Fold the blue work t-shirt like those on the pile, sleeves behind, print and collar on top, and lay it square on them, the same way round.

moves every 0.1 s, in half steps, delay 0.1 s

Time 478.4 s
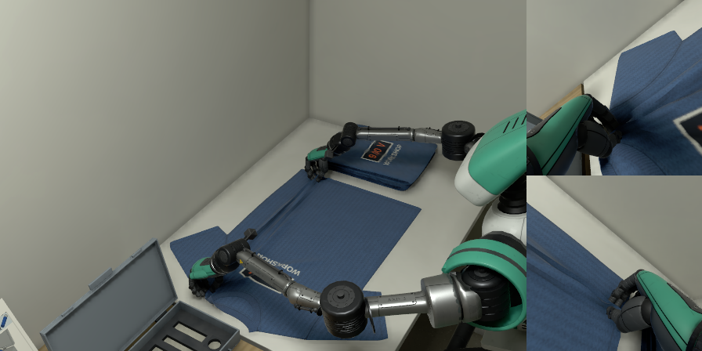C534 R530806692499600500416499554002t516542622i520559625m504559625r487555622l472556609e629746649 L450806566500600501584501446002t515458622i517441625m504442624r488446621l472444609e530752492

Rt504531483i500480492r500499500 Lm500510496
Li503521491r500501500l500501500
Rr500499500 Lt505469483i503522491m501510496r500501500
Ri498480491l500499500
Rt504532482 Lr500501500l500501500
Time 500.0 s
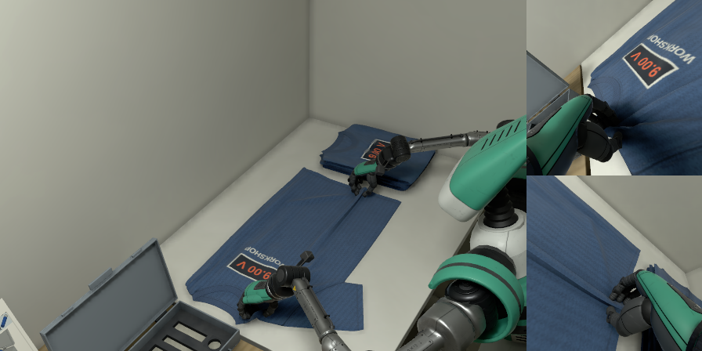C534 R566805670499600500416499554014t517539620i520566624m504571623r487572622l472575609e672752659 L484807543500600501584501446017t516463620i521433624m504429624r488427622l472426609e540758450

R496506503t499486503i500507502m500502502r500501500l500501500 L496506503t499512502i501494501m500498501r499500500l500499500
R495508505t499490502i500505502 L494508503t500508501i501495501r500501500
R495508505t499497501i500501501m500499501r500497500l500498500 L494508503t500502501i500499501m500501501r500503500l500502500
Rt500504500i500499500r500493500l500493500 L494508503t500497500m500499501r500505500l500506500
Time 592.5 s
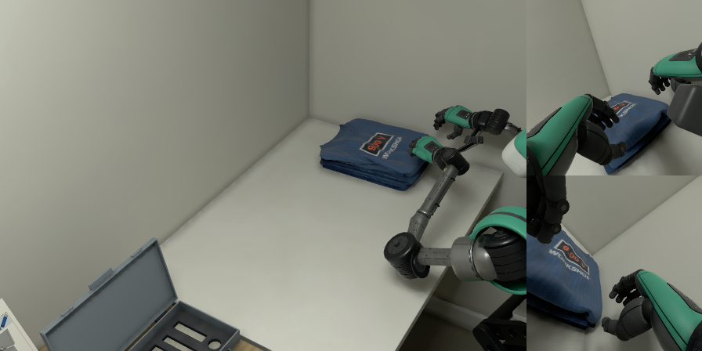C534 R637774710485584552433453557034t515523625i521571625m504571625r487572622l472574609e731783645 L616774675509580560554547430033t515477625i521429625m504429625r488428621l472426609e579777561

R497496494t500496500i500503500m500503500r500504500l500503500 L496494490t500504500i500497500m500497500r500497500l500497500
R494490491498500500500t500498500i500502500m500502500r500502500 L489492483498498500500t500502500i500498500m500498500r500499500l500499500
R489486483t500495500i500505500m500505500r500505500l500505500 L481488473496496503500t500505500i500495500m500495500r500495500l500495500e480490487
R488482478496500501500t500498500i500502500m500502500r500502500l500502500 L476482463494496503500t500502500i500498500m500498500r500498500l500498500
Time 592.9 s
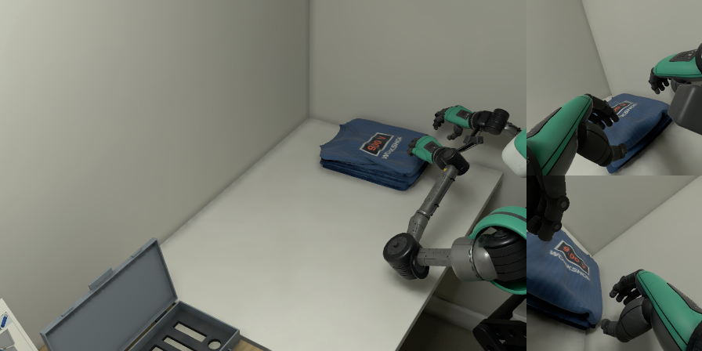C534 R636773709485584552433453557039t515520624i521574625m504574625r487575622l472576609e731783645 L616773673508580560554547430039t515480625i521427625m504426625r487426621l472424609e578777560

R485478472496498501500t500494500i500506500m500506500r500506500l500506500 L468476452494496503500t500507500i500494500m500494500r500493500l500493500
R483472468496498501500t500498500i500502500m500502500r500502500l501502500 L463472445492496503500t501502500i500499500m500499500r500499500l500498500
R480472465496498501500t500493500i500506500m500506500r500506500l501505500 L462472441493496505500t501506500i500494500m500494500r500494500l500494500
R478472465494500503500t500498500i500502500m500501500r500502500l500501500 L462472441493496505500t500502500i500498500m500498500r500499500l500499500
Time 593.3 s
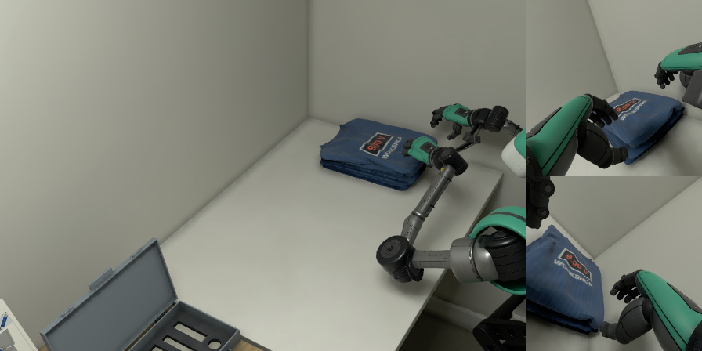C534 R633769704485585550432454558049t515515625i521579625m504579625r487579622l472582610e727783647 L609769664505582557556545430049t515485625i521422625m504421625r487421621l472418610e573775555

R481472467494500503500t500493500i500506500m500506500r500506500l500506500 L463472443492496503500t500507500i500493500m500493500r500493500l500494500e468482465
R481472467494498501500t500498500i500502500m500502500r500502500l500502500 L461472443492496503500t500502500i500498500m500498500r500498500l500499500
R481472467496498501500t500493500i500507500m500507500r501506500l501503500 L463472443493496505500t500506500i500494500m500494500r500494500l501498500
R480472465496498501500t500498500i500502500m500502500r501502500l500502499 L462474441491496506500t500502500i500498500m500498500r500498500l501498499
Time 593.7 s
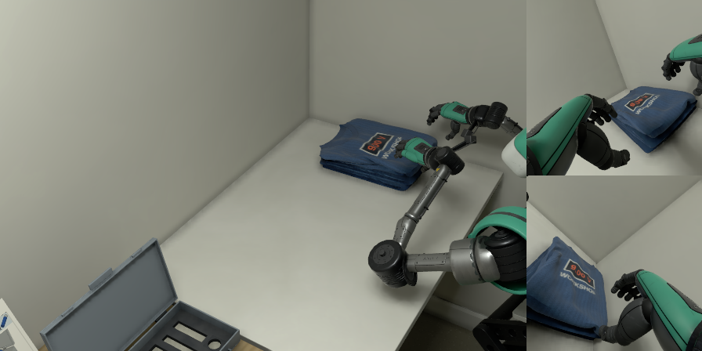C534 R629763697483587546433455559060t515510625i521584625m504584625r487585622l472587610e721783649 L601763652501585553556543430059t515490625i521416625m504416625r487415622l472413610e566772548

R483472466496500503500t500493500i500507500m500507500r500507500l500506498 L463472443490496504500t500507500i500493500m500493500r500493500l500494498
R483472466494500503500t500497500i500503500m500503500r500503500l500504499 L463472443492496503500t500503500i500497500m500497500r500497500l500496499
R481472467494498501500t500492500i500507500m500508500r500508500l500505498 L463472443492496503500t500508500i500493500m500493500r500493500l500495498e475476459
R480472465496498501500t500496500i500503500m500503500r500503500l500503499 L462472441493496505500t500504500i500497500m500497500r500497500l500497499
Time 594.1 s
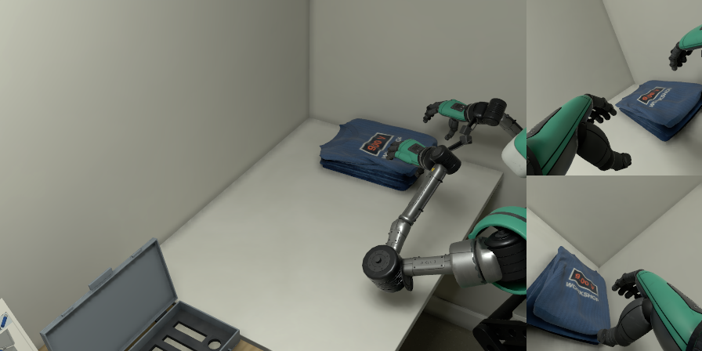C534 R625758690481588544433456560072t515504625i521590626m504590625r488591622l473592608e714782651 L592758640497588548557541429071t515496625i521410625m504410625r487410622l472408608e562769540

R480472465496498501500t500492500i500507500m500507500r500507499l500506497 L460472441493494505500t500508500i500492500m500492500r500492500l500494497
R483474466496500503500t501497500i500504500m500504500r500504499l499506498 L463474443492496503500t500504500i500496500m500496500r500496500l499494498
R483476472494500503500t501493499i500505500m500508500r500508500l499507497 L466476451492496503500t500507499i499495500m500492500r500492500l499493497
R486480476t500497500i500504500m500504500r500504500 L473480458492496503500t500504500i500496500m500496500r500496500
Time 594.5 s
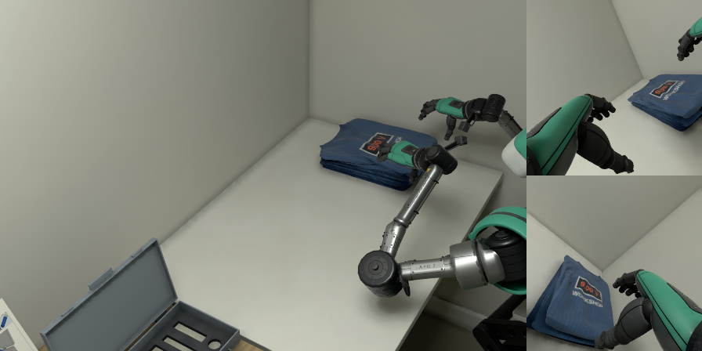C534 R621752683480589541433457561087t515496625i521598626m504597625r488598621l473596606e707780653 L584752628492590544559539429086t515504625i521402626m504403626r487402622l473404607e557765531

R489484481498498500500t500493499i500507499m501507500r500507500l500506497 L479484469t500507498i500493499m500492500r500493500l500494497
R492490487498498500500 L486488478496498503500i500495499r500495500
R497494494m500504500 L492494489i500497499
R500498498
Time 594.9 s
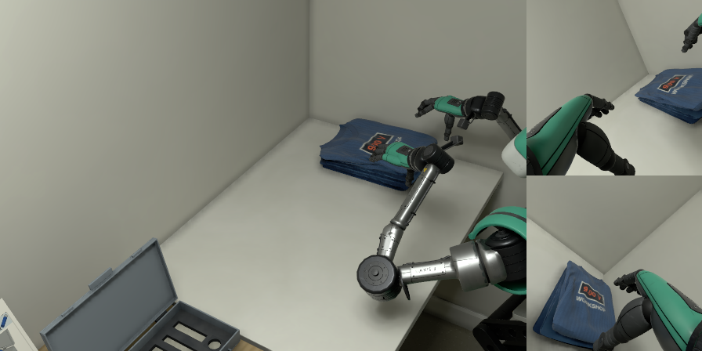C534 R618749679479590539433458561096t515489624i521604625m504605626r488606622l472603603e702778654 L579749621490591540559538429096t515511623i521395625m504395626r487394622l472397603e556762526

Rt500499500
hold
hold
hold
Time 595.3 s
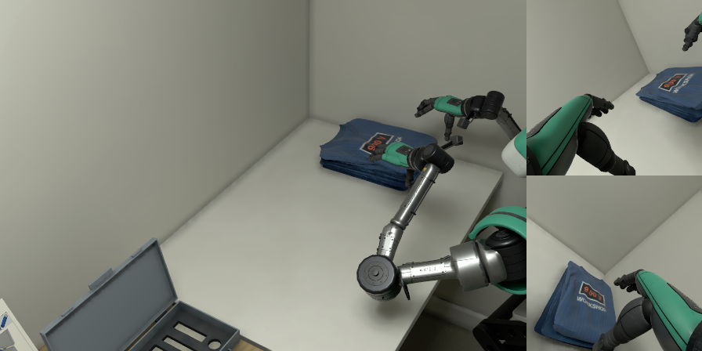C534 R618749678479590538433458561096t515488623i521604625m504606626r488606622l472604603e701778654 L578749621489591540559538429096t515512623i521394624m504394626r487393622l472396603e555762526

hold
hold
hold
hold
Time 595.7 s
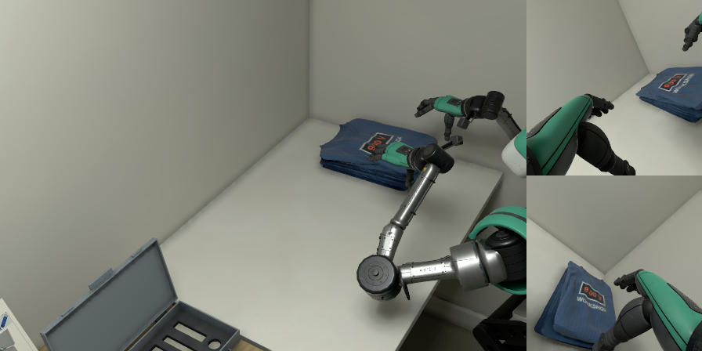C534 R618749678479590538433458561096t515488623i521604625m504606626r488606622l472604603e701778654 L578749621489591540559538429096t515512623i521394624m504394626r487393622l472396603e555762526

hold
hold
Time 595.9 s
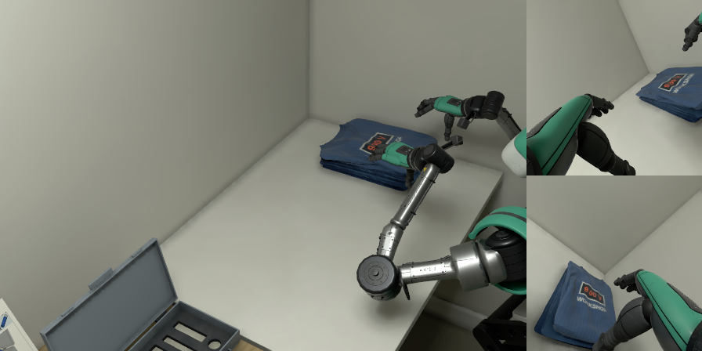C534 R618749678479590538433458561096t515488623i521604625m504606626r488606622l472604603e701778654 L578749621489591540559538429096t515512623i521394624m504394626r487393622l472396603e555762526

hold
hold
hold
hold
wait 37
done
